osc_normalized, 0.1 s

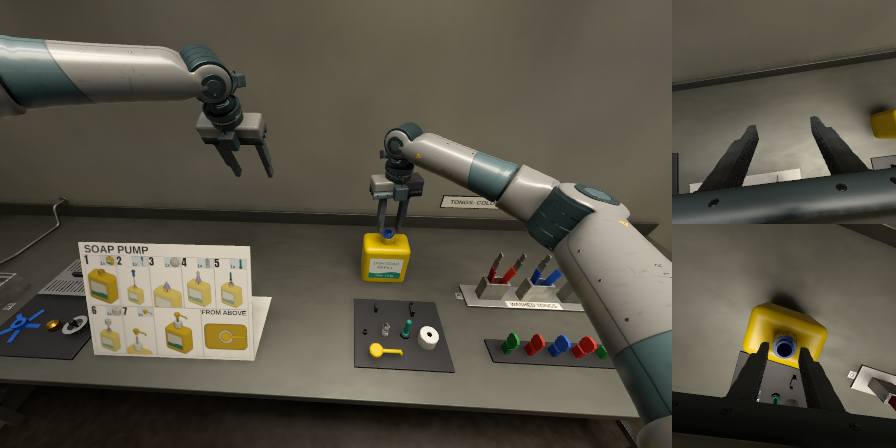R 717 -127 210, 0 0 -100, 17 -99 0, 42. L 733 244 377, 42 0 -91, -1 -100 0, 75. Base. Camera 143 4 682, 78 3 -63, 4 -100 0

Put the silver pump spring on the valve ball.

[-0.093, 0.005, 0.010, 0.000, 0.000, 0.000, 0.34, 0.000, 0.000, 0.000, 0.000, 0.000, 0.000, -0.17, 0.000, 0.000, 0.000]
